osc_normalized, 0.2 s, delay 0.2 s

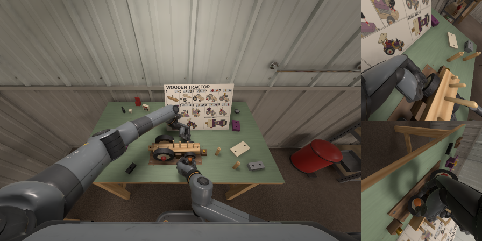R 397 -44 871, 81 -32 -49, 17 93 -32, 14, tips 16 25 123, 25 68 125, 6 44 70, -13 40 63. L 522 -42 860, -77 -29 -57, -60 62 50, 0, tips 23 -44 81, 23 -47 124, 6 -44 75, -13 -40 67. Base. Head 0 50. Camera 127 0 1527, 64 0 -77, 0 -100 0

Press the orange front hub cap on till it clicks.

[-0.009, -0.003, 0.024, -0.068, 0.041, 0.192, 0.68, 0.000, 0.000, 0.000, 0.000, 0.000, 0.000, 0.000, -0.001, 0.007, 0.000, 0.000, 0.000, 0.000, 0.000, 0.000, 0.000, 0.000, 0.000, 1.00, 0.000, 0.000, 0.000, 0.000, 0.000, 0.000, 0.000, 0.000, 0.000, 0.000, 0.000, 0.000, 0.000, 0.000, 0.000, 0.000, 0.000]
